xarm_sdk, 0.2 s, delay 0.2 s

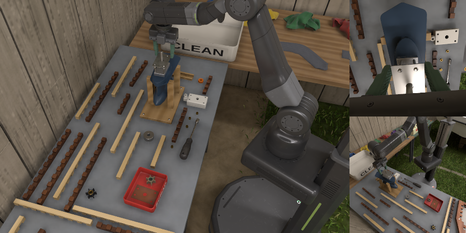R 648 26 263, 0 -1 -100, -92 -40 0, 58. Base. Camera -104 866 1115, 43 -52 -74, -77 -64 0
arm.set_servo_cartesian([647.5, 26.0, 262.8, 179.8, -0.2, -66.2])
arm.set_gripper_position(444)
base.move(0.0, 0.0, 0.0)

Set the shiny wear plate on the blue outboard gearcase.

arm.set_servo_cartesian([647.7, 26.0, 244.8, 179.8, -0.2, -66.1])
arm.set_gripper_position(367)
